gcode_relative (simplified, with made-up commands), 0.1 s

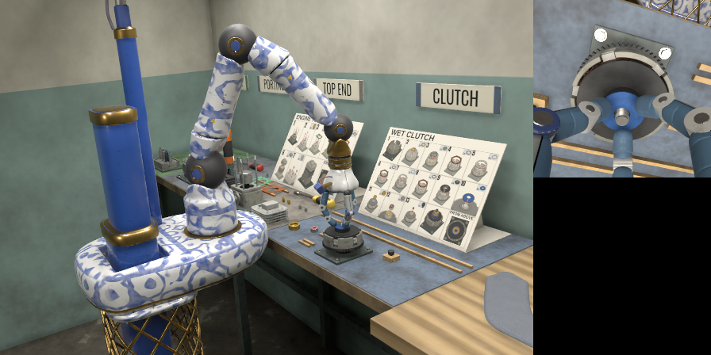R 341 -215 93, -1 0 -100, 25 97 -1, 25, tips 0 -19 146, 19 10 147, -18 11 147. Base. Camera -453 -1221 580, 48 84 -27, 86 -51 -8

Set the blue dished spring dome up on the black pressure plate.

G91 G1 X0.0 Y0.0 Z0.0 A0.0 B0.0 C0.0 S10.5
M100 (thumb) 0.0 -6.5 2.0
M100 (index) 6.5 3.5 3.0
M100 (middle) -6.5 3.5 3.0
